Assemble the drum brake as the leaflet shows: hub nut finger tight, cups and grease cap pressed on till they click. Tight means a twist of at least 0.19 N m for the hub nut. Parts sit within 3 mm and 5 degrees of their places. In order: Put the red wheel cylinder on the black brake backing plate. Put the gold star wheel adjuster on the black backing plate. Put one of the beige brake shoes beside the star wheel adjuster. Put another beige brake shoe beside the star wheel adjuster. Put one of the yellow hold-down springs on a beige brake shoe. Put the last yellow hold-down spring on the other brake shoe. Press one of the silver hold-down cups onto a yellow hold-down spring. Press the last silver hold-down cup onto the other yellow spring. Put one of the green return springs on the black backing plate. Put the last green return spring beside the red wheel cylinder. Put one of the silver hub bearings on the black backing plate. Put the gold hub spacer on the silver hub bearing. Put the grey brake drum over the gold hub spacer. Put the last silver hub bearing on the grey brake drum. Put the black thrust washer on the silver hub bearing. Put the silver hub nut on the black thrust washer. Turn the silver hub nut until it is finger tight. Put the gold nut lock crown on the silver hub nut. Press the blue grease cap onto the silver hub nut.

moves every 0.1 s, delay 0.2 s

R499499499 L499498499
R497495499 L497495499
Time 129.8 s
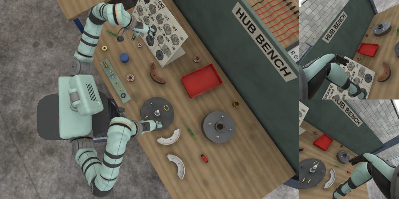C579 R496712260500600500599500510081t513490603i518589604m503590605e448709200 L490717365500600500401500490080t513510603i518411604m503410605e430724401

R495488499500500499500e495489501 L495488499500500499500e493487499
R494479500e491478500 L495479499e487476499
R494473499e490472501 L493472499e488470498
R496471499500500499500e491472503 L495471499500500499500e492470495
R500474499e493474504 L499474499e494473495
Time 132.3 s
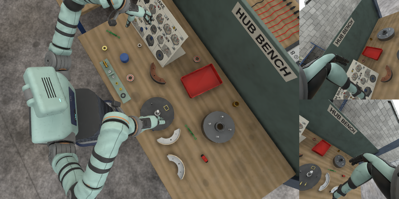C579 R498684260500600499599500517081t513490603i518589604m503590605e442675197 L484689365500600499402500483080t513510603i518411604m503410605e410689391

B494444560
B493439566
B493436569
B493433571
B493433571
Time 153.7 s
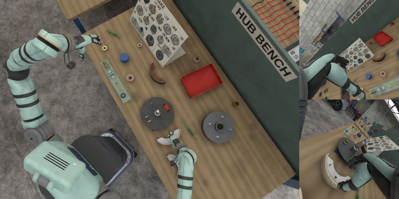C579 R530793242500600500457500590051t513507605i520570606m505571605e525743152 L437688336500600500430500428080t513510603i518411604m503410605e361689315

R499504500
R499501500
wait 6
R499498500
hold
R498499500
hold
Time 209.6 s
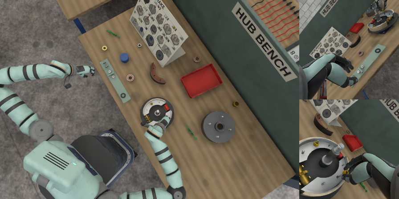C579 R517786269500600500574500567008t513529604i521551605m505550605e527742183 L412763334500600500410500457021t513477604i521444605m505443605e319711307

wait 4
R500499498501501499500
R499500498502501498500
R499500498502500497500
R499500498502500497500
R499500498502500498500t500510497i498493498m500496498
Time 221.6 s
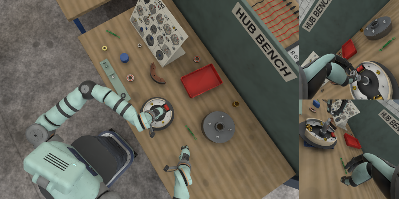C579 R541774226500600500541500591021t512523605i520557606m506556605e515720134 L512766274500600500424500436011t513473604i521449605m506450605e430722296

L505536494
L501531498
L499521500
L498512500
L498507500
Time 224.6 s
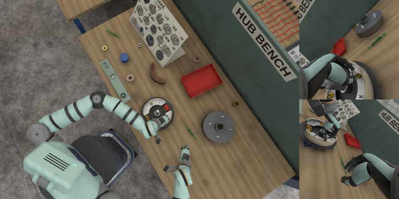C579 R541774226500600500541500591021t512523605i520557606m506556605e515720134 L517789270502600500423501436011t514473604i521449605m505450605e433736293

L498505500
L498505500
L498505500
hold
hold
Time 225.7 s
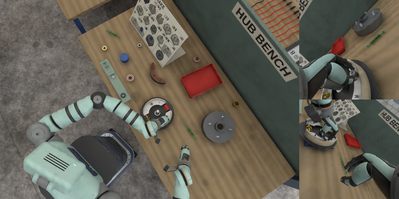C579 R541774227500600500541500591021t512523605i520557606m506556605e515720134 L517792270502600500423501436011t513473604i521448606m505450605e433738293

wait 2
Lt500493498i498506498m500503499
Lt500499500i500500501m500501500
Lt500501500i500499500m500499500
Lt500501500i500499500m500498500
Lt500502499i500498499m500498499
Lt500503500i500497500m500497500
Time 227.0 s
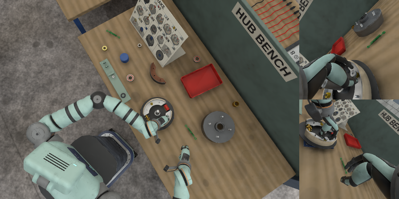C579 R541774226500600500541500591021t512523605i520557606m506556605e515720134 L517791270502600500423502436024t513479604i521441605m505443605e433737293

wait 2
L499486500
L499473500e501484500
L498467500e500480501
L498464500
L497461501
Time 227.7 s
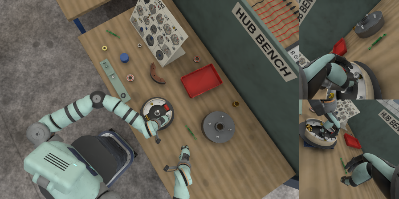C579 R541774227500600500541500591021t512523605i520557606m506556605e515720134 L517786270502600500423502436026t513480604i520441605m506441605e433734293

L494462503t500502500i500498500m500498500
L486467511500501500500
L477474520500502500500
L469488528500502501500
L463503534499503501500
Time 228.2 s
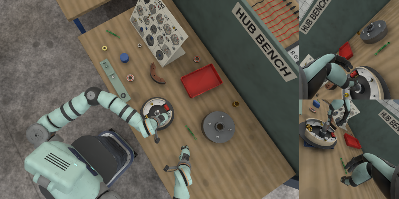C579 R541774226500600500541500591021t512523605i520557606m506556605e515720134 L514767272502600500423502437028t513481604i520440605m506440605e430723296

L461512536499503501500
L461514536500503501500
L461515535500503501500
L460516535500503501500
L460516535500503501500
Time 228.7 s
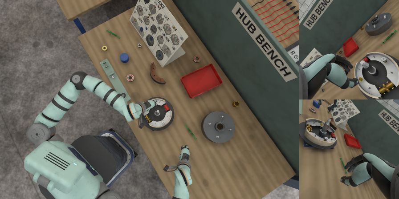C579 R541774227500600500541500591021t512523605i520557606m506556605e515720133 L494769292502600500419502442030t513482604i520439605m506439605e407726319

L461516536500503501500
L461516536500503501500
L461516535500503501500
L461515535500503501500
L461514535500503501500
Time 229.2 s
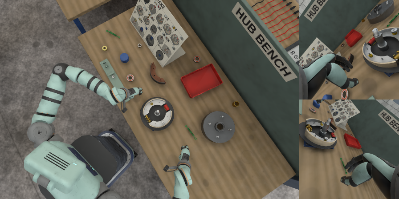C579 R541774227500600500541500591021t512523605i520557606m506556605e515720133 L475777309502600500416501446030t513482604i520439605m506439605e386731328

L461515535500504501500
L461515535500503501500
L461515535500503500500
L462514534500503500500e466496494
L465513532500503501500
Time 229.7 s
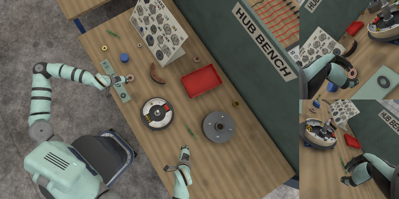C579 R541774227500600500541500591021t512523605i520557606m506556605e515720133 L454786329500600500413500451030t513482604i520439605m506439605e360734330

L470512528
L480511519501501500500
L489510509501501500500
L495508503
L498504500
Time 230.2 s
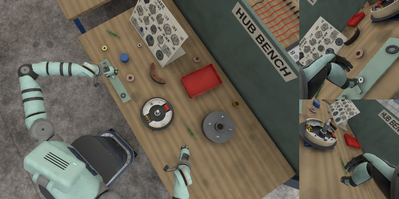C579 R540774227500600500541500591021t512523605i520557606m506556605e515720134 L438794345500600500410500456030t513482604i520439605m506439605e345733327

L499501499
hold
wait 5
L500499499
hold
L500498499
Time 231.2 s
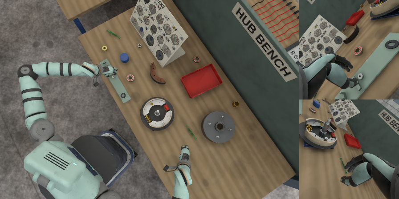C579 R540774227500600500541500591021t512523605i520557606m506556605e515720134 L437797346500600501410500456030t513482604i520439605m506439605e345734326

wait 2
L500507499
L500515499499500500500
L500517499
L500516499
L499513499
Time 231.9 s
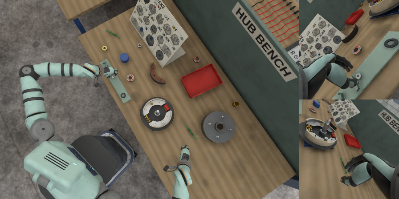C579 R540774227500600500541500591021t512523605i520557606m506556605e515720134 L437801346500600500410500456030t513482604i520439605m506439605e346737327

L499509499
L499505499
hold
hold
Lt500497500i500502500m500502500
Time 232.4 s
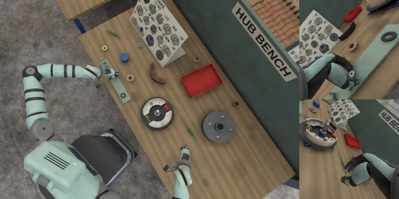C579 R540774227500600500541500591021t512523605i520557606m506556605e515720134 L437807345500600500410500456030t513482604i520439605m506440605e346739327

Lt500495500i500504500m500504500
Lm500504500
Lt500495500i500504500m500504500
Lt500496500i500503500m500504500
Lt500496500i500504500m500504500
Lt500496500i500504500m500504500
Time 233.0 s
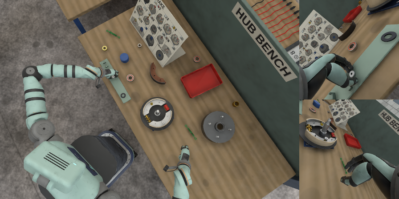C579 R540774227500600500541500591021t512523605i520557606m506556605e515720134 L437807345500600500410500456022t513478604i520443605m506444605e346739327

Lt500495500i500504500m500505500
Lt500499500i500504500m499500500
Li500504501m500499500
Lt500498499i500501500m500501499
Lt500491498i499501499m500505499
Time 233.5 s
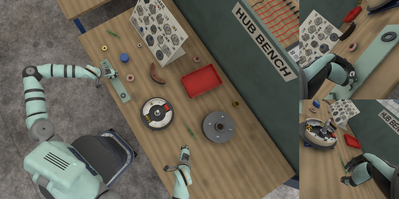C579 R540774227500600500541500591021t512523605i520557606m506556605e515720134 L437807345500600500410500456015t513476605i520449605m505447605e346739327

Lt501485496i499504498m500507498
Lt502481494i498507497m499508497
Lm499509496
hold
hold
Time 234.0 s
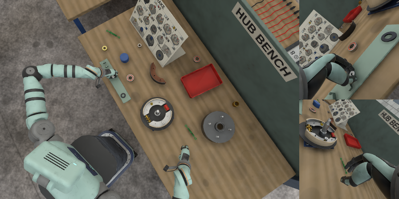C579 R540774227500600500541500591021t512523605i520557606m506556605e515720134 L437807345500600500410500456012t513473604i520450605m505448605e346739327

R504504505500503501500t501499500i500501500m500501500 L499488500
R511511511501507502500 L500477499
R517517516502511503500 L507472494500501500500
R521521519502514504500 L516471487t500484495
R524523522503516504500e514521526 L527478479500501500500
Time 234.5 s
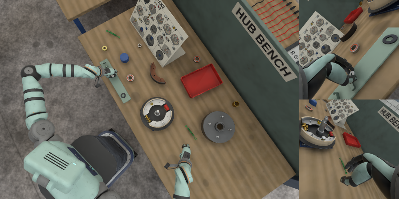C579 R543776229499600501546500589023t513522605i520557606m506557605e517723136 L437803345500600500410500456011t513473604i519450605m505448605e346737327

R524524523504516503500 L535487472
R524524523504516503500 L538491470500502500500
R523524523504516503500 L538492469
R520520520503514502500 L538491469500501499500
R516516516503511501500 L538490469500501499500
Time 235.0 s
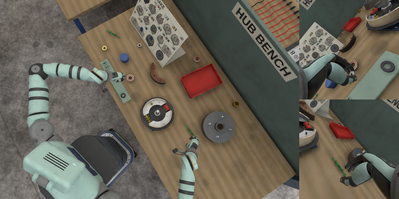C579 R556789241491599507569501573023t513522605i520558606m506557605e524735150 L453793334499600500409499458011t513473605i519450605m505448605e358737329

R510511511503508500500 L538490469500502499500e544500498
R506506506502506500500 L538490470
R503503503 L538491470500501500500
R502501502 L538491469500502500500
R500500501500501499500 L537491469
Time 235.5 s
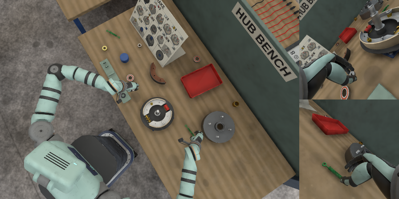C579 R564798250490598514581500558023t513522605i520558606m506557605e526743160 L476788316500600500408500460011t513473605i519450605m505448605e386738328

R499498500 L536491470500501499500
L532492474500501499500
L526494479
L517499486
L508503493500501499500
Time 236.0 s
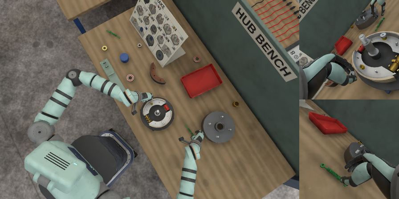C579 R565799250491599514582500557023t513522605i520558606m506557605e526744160 L495785301499600499407499463011t513473605i519450605m505448605e404738321

L502504498
L499503500
L498501500
Lt499484495
hold
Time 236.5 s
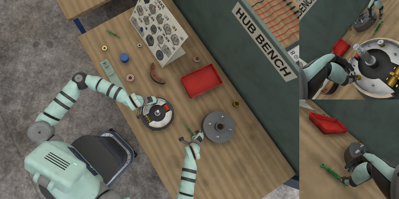C579 R565799250491599514582500557023t513522605i520558606m506557605e526744160 L500787297500600499407499463011t513473605i519450605m505448605e409739318

hold
hold
hold
hold
hold
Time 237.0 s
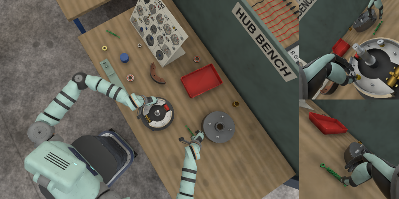C579 R565799250491599514582500557023t513522605i520558606m506557605e526744160 L500787297500600499407500463011t511473605i519450605m505448605e409739318

hold
R498497500 L498498500t502484494m500510496
L497498501
hold
R498498500
hold
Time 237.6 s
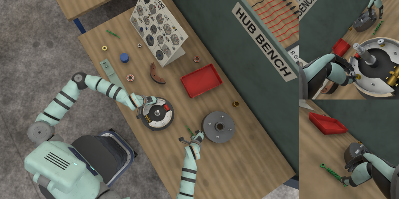C579 R564798250491599514582500557023t513522605i520558606m506557605e526744160 L500787297500600499407500463011t511473604i519450605m505448605e409739318

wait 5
L499499499502500500500
L500500499503500500500
L500501499503500500500t503485495m500510495
L499501499503499501500
L499501498503500501500
